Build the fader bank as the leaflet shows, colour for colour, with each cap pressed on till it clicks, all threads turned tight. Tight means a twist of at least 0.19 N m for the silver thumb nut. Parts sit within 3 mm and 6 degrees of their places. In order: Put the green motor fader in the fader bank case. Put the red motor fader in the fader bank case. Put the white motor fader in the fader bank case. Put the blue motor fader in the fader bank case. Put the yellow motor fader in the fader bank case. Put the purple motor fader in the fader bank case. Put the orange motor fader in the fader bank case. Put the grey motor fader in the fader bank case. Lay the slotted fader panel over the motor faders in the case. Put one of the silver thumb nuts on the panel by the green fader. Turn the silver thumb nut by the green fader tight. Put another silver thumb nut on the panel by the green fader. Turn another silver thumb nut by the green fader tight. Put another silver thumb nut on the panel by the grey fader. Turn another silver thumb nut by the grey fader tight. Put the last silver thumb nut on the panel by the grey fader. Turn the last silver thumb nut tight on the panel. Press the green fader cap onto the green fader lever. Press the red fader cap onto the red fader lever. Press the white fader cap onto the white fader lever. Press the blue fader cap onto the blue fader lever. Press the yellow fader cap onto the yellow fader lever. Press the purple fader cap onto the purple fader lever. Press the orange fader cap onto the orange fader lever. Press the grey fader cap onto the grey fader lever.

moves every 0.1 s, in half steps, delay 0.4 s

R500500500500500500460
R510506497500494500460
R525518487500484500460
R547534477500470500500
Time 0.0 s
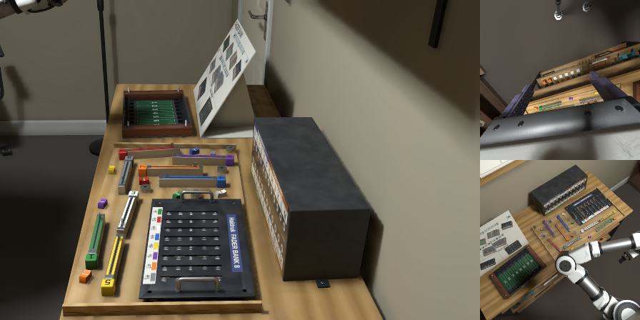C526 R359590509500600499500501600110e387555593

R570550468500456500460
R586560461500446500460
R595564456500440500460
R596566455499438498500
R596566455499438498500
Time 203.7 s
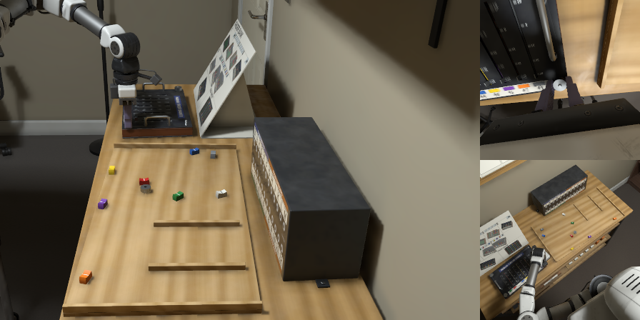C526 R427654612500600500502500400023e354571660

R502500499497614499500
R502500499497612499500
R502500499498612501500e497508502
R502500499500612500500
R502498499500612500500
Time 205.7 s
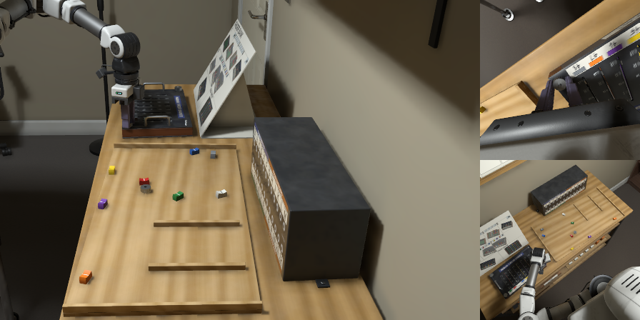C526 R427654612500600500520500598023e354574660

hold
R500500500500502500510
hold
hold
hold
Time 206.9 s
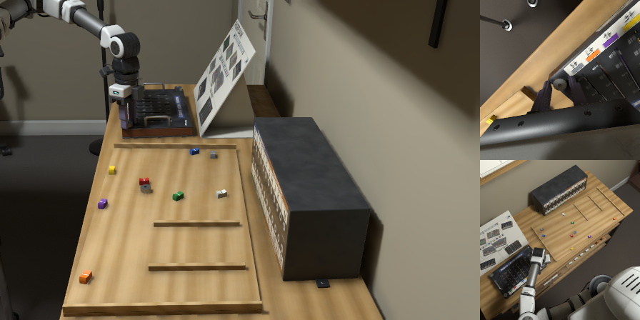C526 R427654612500600500535500594033e353574660

R519464438500440500500
R524488426500428500500
R526500422500422500500
R525502420500420500500
R525500420500420500500
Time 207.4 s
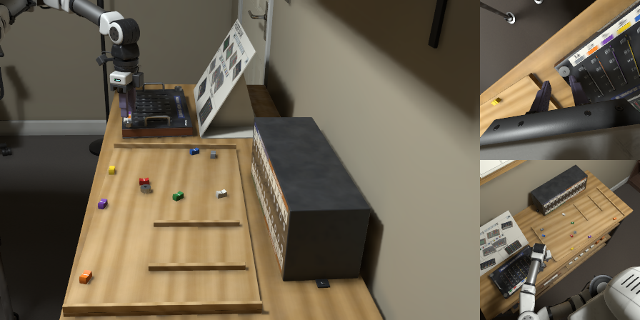C526 R429642606501600500514500599036e359566658

R525500420500422500500
R525500420500422500500
R523500421499420498500
R523500421499420498500
R525498420499422498500
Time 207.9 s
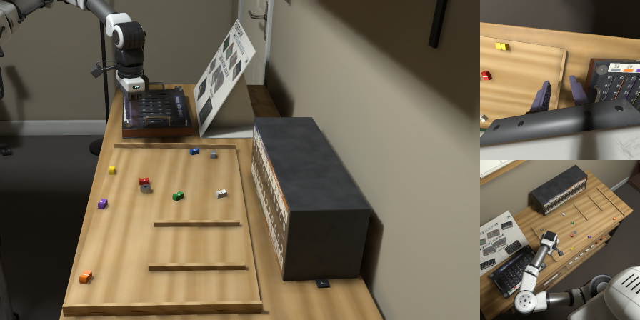C526 R436641584500600501444499583036e380561649

R525498420500422500500e567508451
R525500420500420500500e565532457
R525502420499420498500
R523502421499422498500
R523498421500422500500
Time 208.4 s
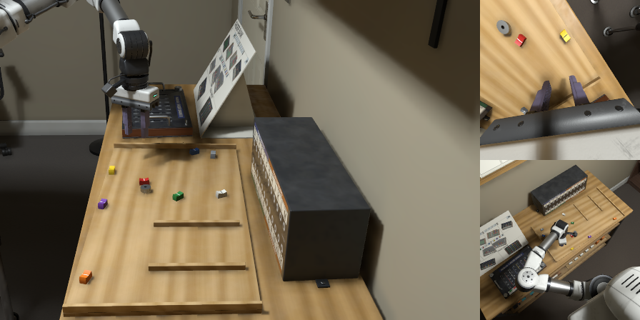C526 R443641562500600500403500523036e399559635

R524500423500422500500
R523514428499428498500
R518528440499440498500
R510538466500466500500
R503542489500488500500
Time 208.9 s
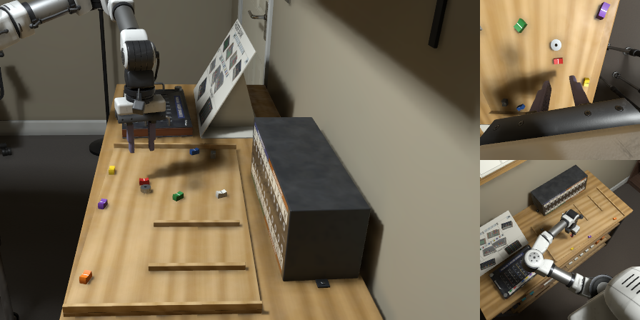C526 R449641540500600500413500451036e414560618

R500528500
hold
R500500500
hold
R500502500
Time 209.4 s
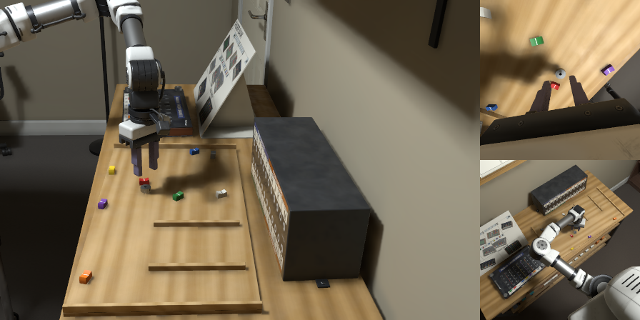C526 R452650530499600500436500423036e420564610

R497514499
R497526499
R497532499
R498532501
R498530501
R500526500
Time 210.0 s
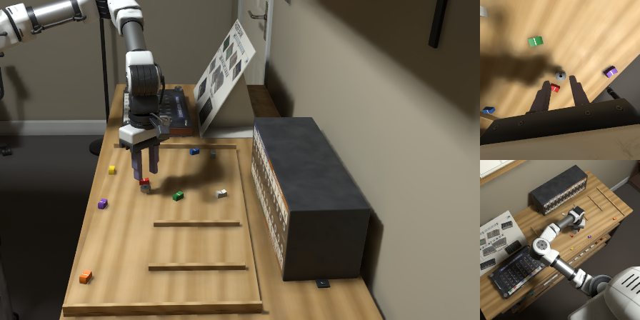C526 R452652530500600500436500423036e421565610

R500516500
hold
hold
R500500500500502500463
hold
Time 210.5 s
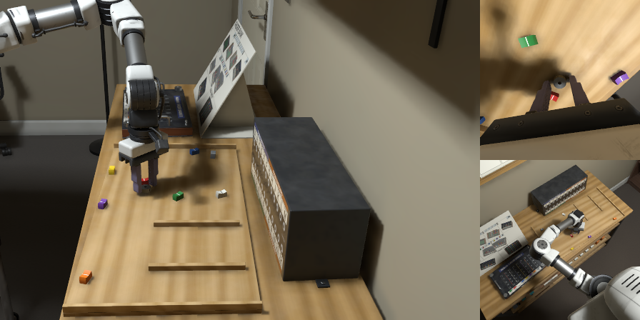C526 R452660530500600500436500423036e422569609

hold
hold
hold
hold
hold
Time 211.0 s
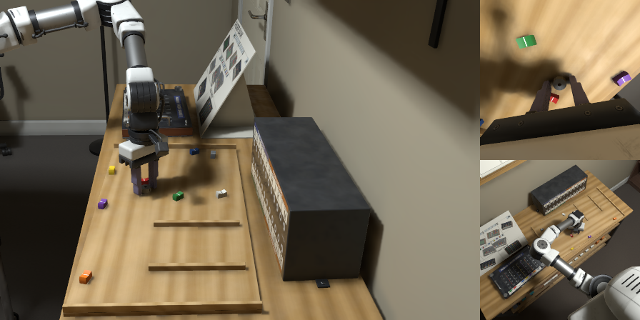C526 R452660530500600500435500424034e422569609

hold
R500476500
R501450502500498500500
R501420506500492500500
R503406517500482500500
R507430540500460500500e470470536
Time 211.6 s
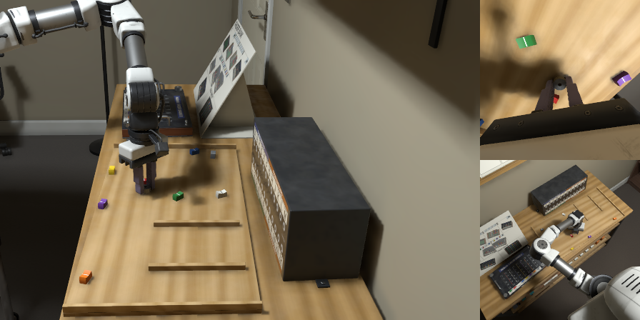C526 R452658530500600500435500424023e422568609

R512468563500436500500e470504552
R514492575500426500500e466506557
R515498577500424500500
R513500578501424502500
R513500578501424502500e467504543
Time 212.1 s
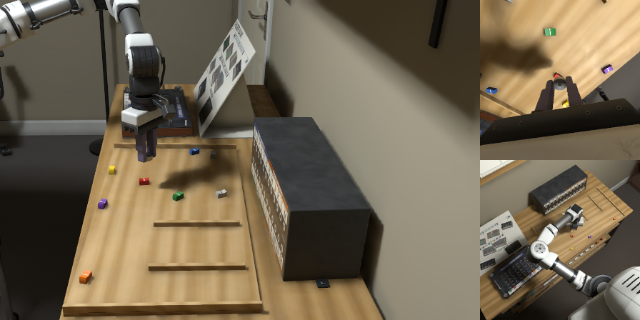C526 R453641538500600500461500408023e415560618

R515502577502424499500e467518547
R515502577502424499500e466508541
R514500575500424500500
R512500576500424500500
R513500578500424500500
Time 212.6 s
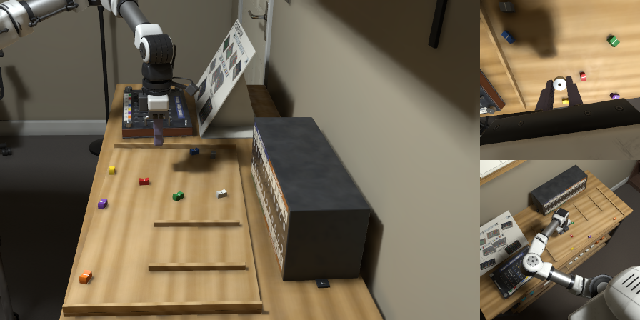C526 R458640560500600500532500405023e405560631

R515500577500424500500e468494524
R514500575503424501500e472518531
R514500575503424501500e473522530
R515500577500424500500e473502521
R513500578500424500500e474494515
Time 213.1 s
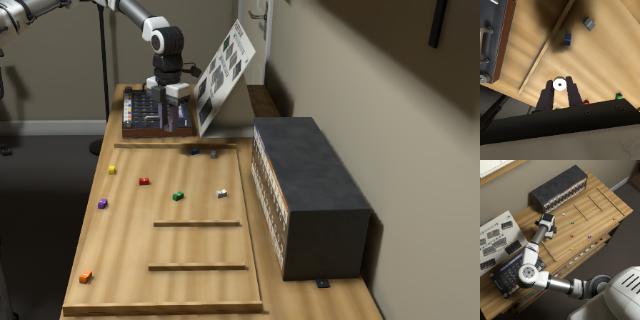C526 R461641581500600499587499451023e395558639

R514500575502424499500e477490511
R514500575502424499500
R514500575500426500500
R514500571500430500500
R510500557500444500500
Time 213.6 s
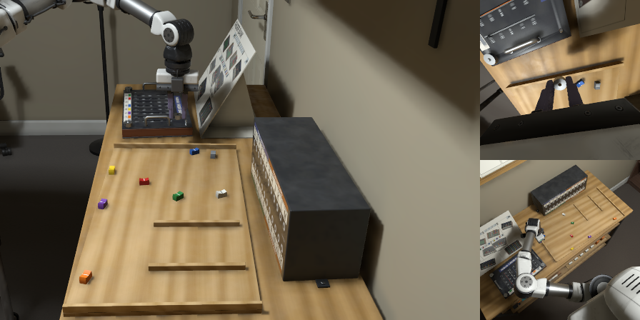C526 R465641602500600500598500521023e388560644

R506500538500462500500
R504500519502480499500
R501500506
hold
hold
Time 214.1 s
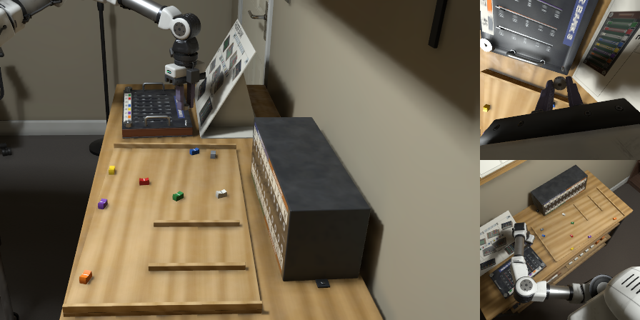C526 R468641618500600499571500571023e385559646

R500514500
R498530501
R500536500
R500534500
R500524500
R502514499
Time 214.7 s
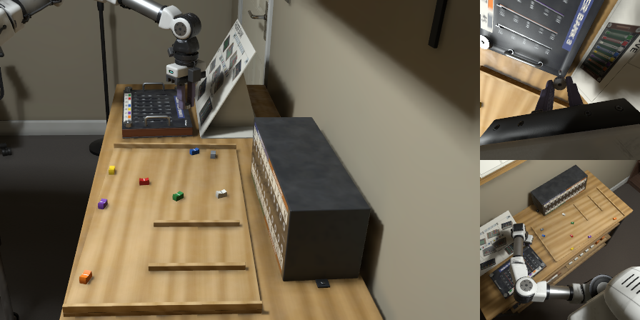C526 R468643619500600500568499573023e385560646

R501508497
R501508497
R500510500
R500510500498500501500
R500508500
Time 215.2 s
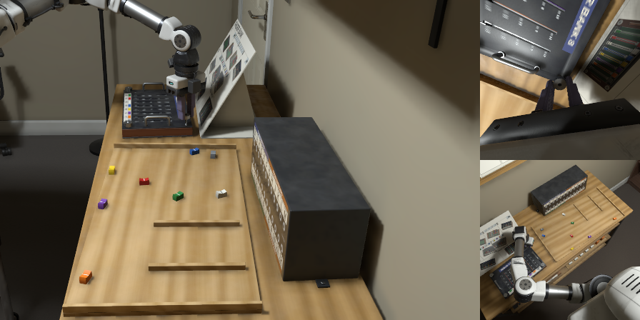C526 R469650619500600500568499573023e387563646

hold
hold
hold
R500506500
R500510500500508500500
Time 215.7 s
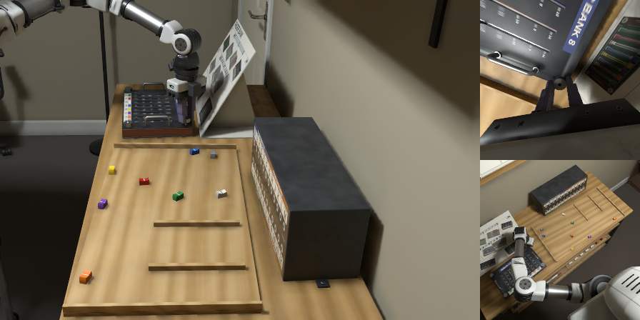C526 R469652619500600500568500573023e387564646

R500508500500548500500
R500504500500590500500
R500504500500610500500
R500502500500614500500
R500502500499616498500
R500502500499616498500
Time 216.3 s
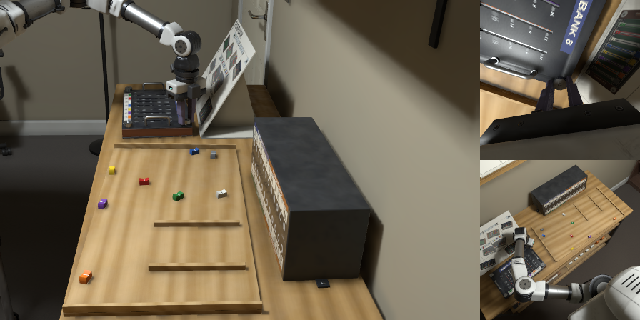C526 R469653619500600500584500554023e387566647

R502502499500616500500
R502502499500616500500
R502502499497614499500
R502502499498614501500
R502502499500616500500
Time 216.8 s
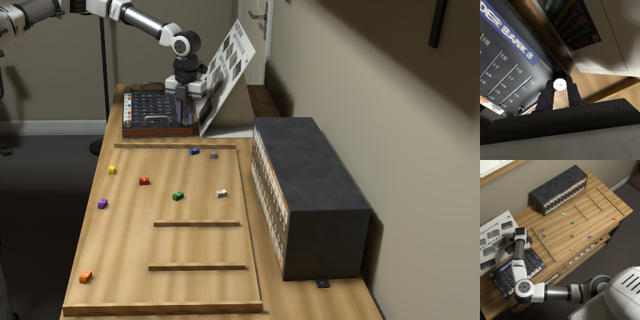C526 R468653619500600500587500451023e386571649

R503502498499616498500
R503502498497616499500
R503502498497616499500
R503502498497614499500
R502502496497614499500
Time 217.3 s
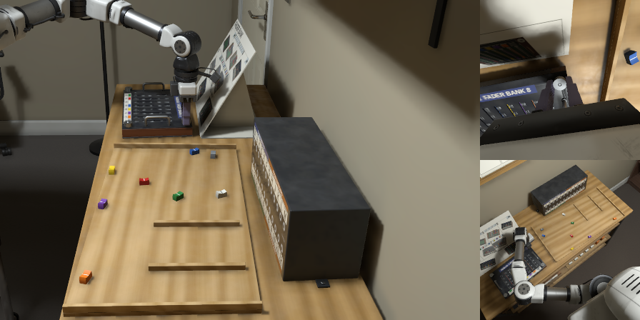C526 R468653619500600500498500400023e385574650

R502502496497616499500
R502502496497616499500
R502502496497616499500
R502502496498616501500
R501502497498616501500
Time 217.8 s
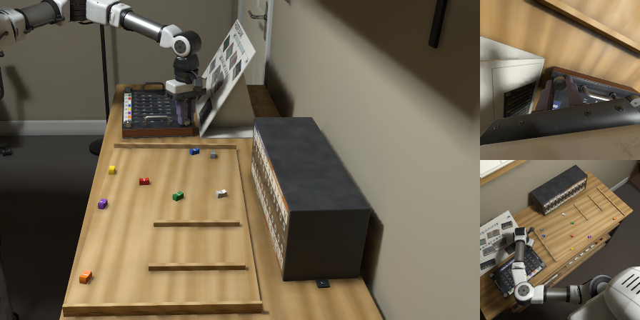C526 R468653620500600500411500455023e385577650

R501502497498614501500
R500502496499614498500
R500502496499616498510
R501502497498616501507
R501502497498600501500
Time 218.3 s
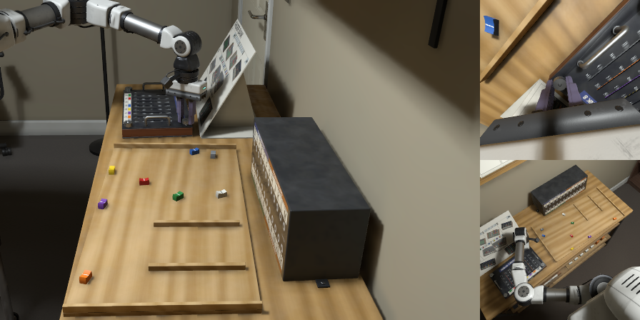C526 R469653620500600500419500558023e385579651

R501502497500520500500
R500500500500432500500
R500498500500392500500
R498500501500384500500e498498501
R500502500500384500500
